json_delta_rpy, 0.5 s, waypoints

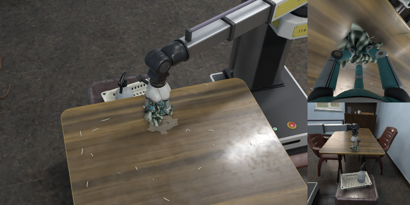R 360 -746 768, 0 1 -100, -8 100 1, 6, tips 0 -9 146, 11 6 146, -9 7 146. Camera 1355 -1042 1935, -65 18 -73, 26 97 1

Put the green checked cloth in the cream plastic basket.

{"arm": {"position": {"x": 69.7, "y": -57.2, "z": -0.3}, "rotation": {"roll": -0.2, "pitch": 0.2, "yaw": 0.1}, "grip": 0.16, "thumb": {"thumb_x": 0.0, "thumb_y": 23.2, "thumb_z": -14.5}, "index": {"index_x": -29.1, "index_y": -16.6, "index_z": -22.5}, "middle": {"middle_x": 29.7, "middle_y": -18.8, "middle_z": -24.6}}}
